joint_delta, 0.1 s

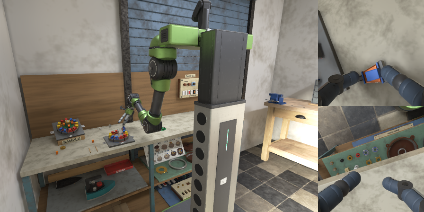R joints 43 -7 138 -35 -106 -137, 267 -478 98, 0 0 -100, 24 97 1, 66, tips 0 -21 146, 12 104 128, -12 21 147. L joints -1 15 102 -5 -88 136, 583 296 57, -5 52 -85, 80 -49 -34, 66, tips 0 21 146, 12 -104 128, -12 -21 147. Torso joints 581. Base. Camera -701 689 519, 85 -48 -23, -50 -87 -1

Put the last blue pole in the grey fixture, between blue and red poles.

R500500500500500500499t500500500i500500500m500500500 L501492489501520501501t500501500i500501501m500500500 B500500500
